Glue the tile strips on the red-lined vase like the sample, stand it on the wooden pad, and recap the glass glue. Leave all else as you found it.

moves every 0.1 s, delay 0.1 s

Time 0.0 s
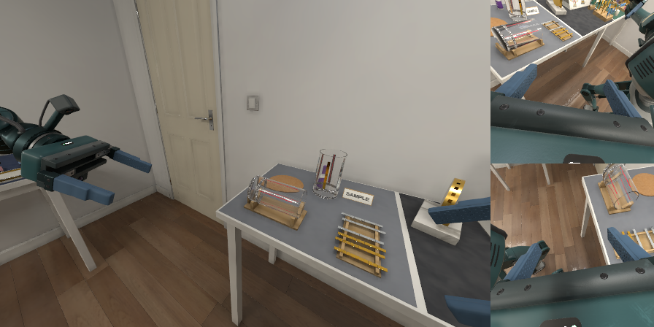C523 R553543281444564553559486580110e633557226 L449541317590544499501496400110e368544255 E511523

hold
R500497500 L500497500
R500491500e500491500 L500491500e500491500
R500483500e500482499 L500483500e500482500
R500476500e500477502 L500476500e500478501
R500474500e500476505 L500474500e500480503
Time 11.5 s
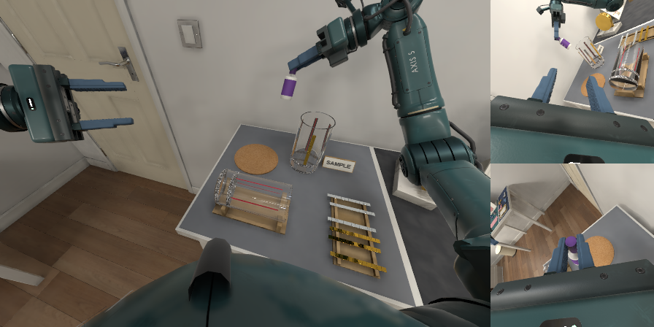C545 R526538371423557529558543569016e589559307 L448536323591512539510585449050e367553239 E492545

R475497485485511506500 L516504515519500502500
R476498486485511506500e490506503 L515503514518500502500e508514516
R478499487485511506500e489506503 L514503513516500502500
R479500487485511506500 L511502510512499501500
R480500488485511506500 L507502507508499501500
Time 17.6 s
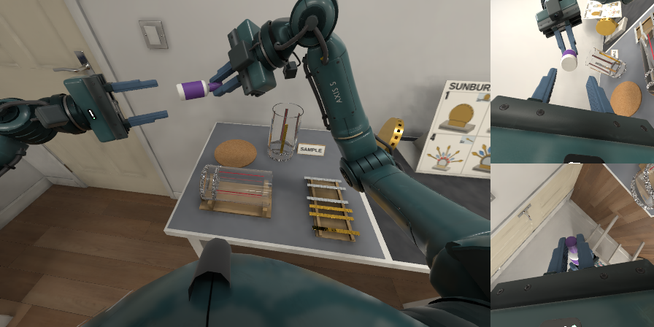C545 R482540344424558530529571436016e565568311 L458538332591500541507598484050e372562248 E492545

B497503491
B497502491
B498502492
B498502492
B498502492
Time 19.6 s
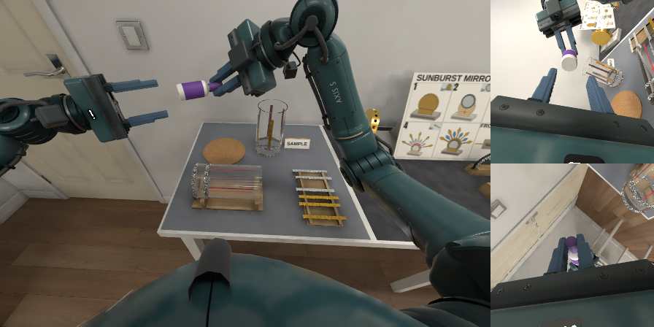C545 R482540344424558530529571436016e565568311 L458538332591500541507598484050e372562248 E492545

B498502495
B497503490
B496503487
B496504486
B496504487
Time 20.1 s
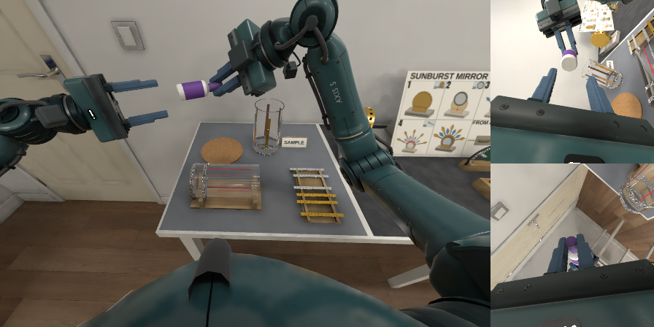C545 R482540344424558530529571436016e565568310 L458538332591500541507598484050e372562248 E492545

B497503490
B499501495
hold
B500500499
B499501497
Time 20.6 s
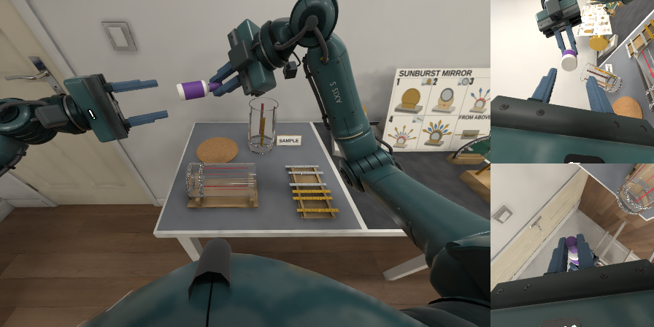C545 R482540344424558530529571436016e565568311 L458538332591500541507598484050e372562248 E492545

B498502495
B498502494
B498502493
B498502492
B498502492
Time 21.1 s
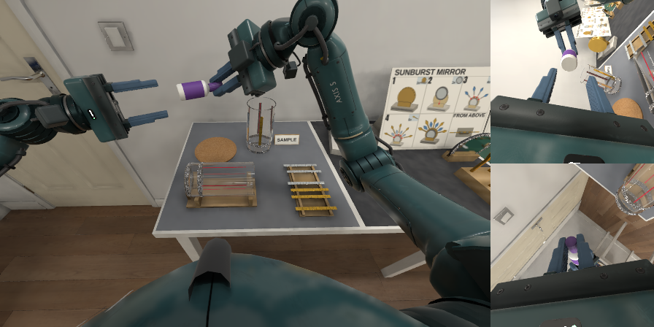C545 R482540344424558530529571436016e565568310 L458538332591500541507598484050e372562248 E492545

B498502492
B497502492
B497502492
B498502493
B498502493
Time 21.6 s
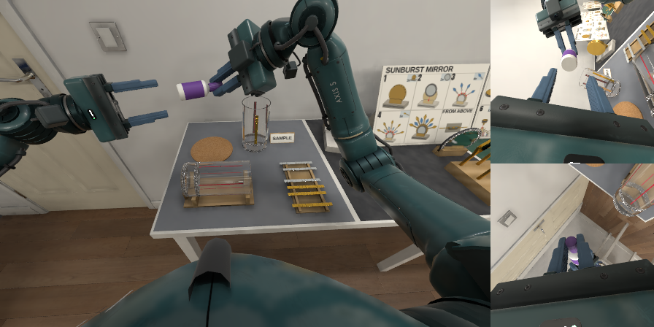C545 R482540344424558530529571436016e565568311 L458538332591500541507598484050e372563248 E492545

B499502494
B499501496
B499501497
hold
hold
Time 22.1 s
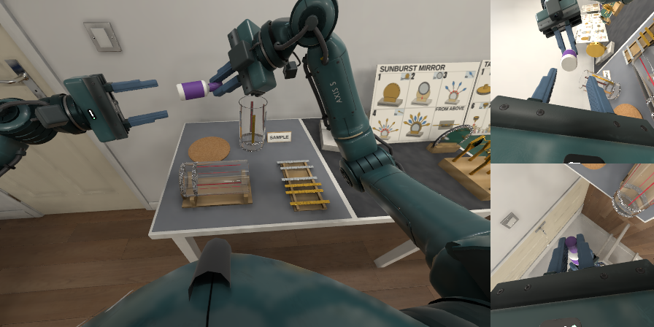C545 R482540344424558530529571436016e565568311 L458538332591500541507598484050e372562248 E492545

hold
hold
hold
L505498501
L512496503
L521494506500499500500
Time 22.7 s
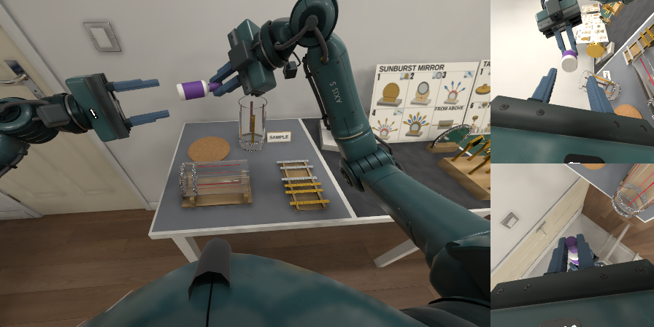C545 R482540344424558530529571436016e565568311 L460537332591500541507598484050e373562250 E492545

L527495508
L528496511
L527499512
L521500510
L515500506
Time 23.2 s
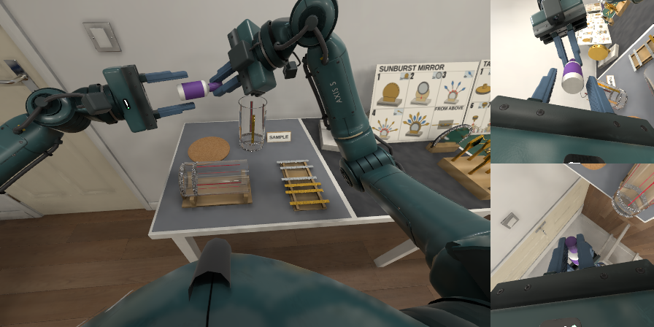C545 R482540344424558530529571436016e565568311 L474536338591500541508598484050e378561261 E492545

L507500503
hold
L500501500
L500501500500500500460
L500500500500500500460
L500500500500500500460
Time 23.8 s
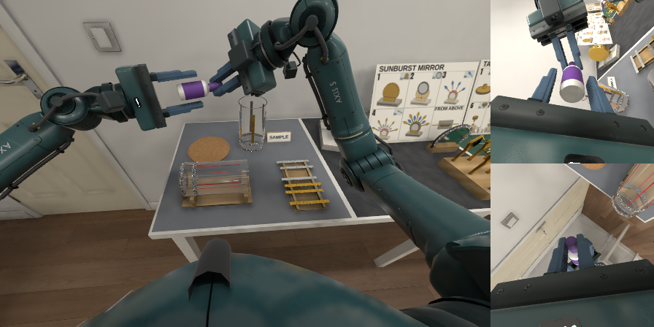C545 R482540344424558530529571436016e565568311 L476536338591500542508598484042e379561263 E492545

L500500500500500500463
hold
hold
L500500500497500499500
R500500500503500501500 L500500500480500491500
